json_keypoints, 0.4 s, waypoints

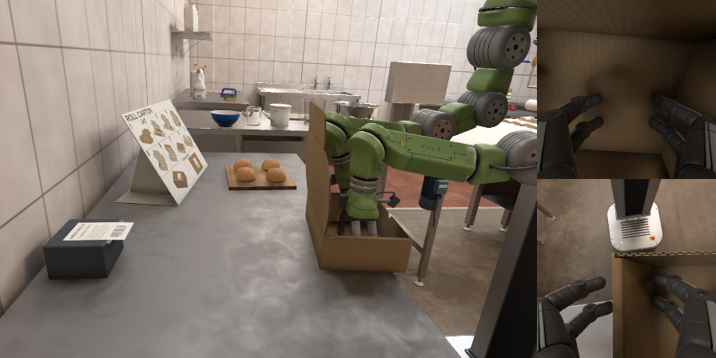R 450 -123 13, -39 4 -92, 11 99 0, 58, tips 18 -33 132, 18 41 143, -18 43 142, -18 -25 130. L 528 46 -6, 1 0 -100, 6 100 0, 66, tips 18 41 143, 18 -41 143, -18 -41 143, -18 41 143. Base. Camera 846 730 404, -14 -93 -33, -99 13 5
{"right": {"points": [497.7, -128.5, 123.4, 446.0, -162.1, 13.4, 454.9, -84.4, 13.2], "thumb": [18.3, -32.9, 132.0], "index": [18.4, 41.3, 142.8], "middle": [-18.4, 42.7, 142.4], "ring": [-18.4, -25.4, 130.4]}, "left": {"points": [526.8, 46.5, 113.7, 530.4, 89.2, -6.4, 525.0, 3.2, -6.2], "thumb": [18.5, 41.3, 142.8], "index": [18.4, -40.9, 142.5], "middle": [-18.4, -41.3, 142.6], "ring": [-18.4, 40.9, 142.6]}, "base": [0.0, 0.0, 0.000]}

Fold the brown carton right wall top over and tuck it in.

{"right": {"points": [504.8, -133.1, 111.9, 441.9, -165.2, 7.4, 450.8, -88.2, 7.2], "thumb": [18.3, -33.2, 133.9], "index": [18.4, 41.0, 142.8], "middle": [-18.4, 41.5, 142.9], "ring": [-18.4, -17.5, 130.4]}, "left": {"points": [526.0, 46.6, 103.6, 529.0, 91.9, -16.3, 523.4, 1.5, -16.4], "thumb": [18.5, 41.3, 141.8], "index": [18.4, -45.0, 144.5], "middle": [-18.4, -42.3, 142.7], "ring": [-18.4, 38.3, 143.1]}, "base": [0.0, 0.1, 0.000]}
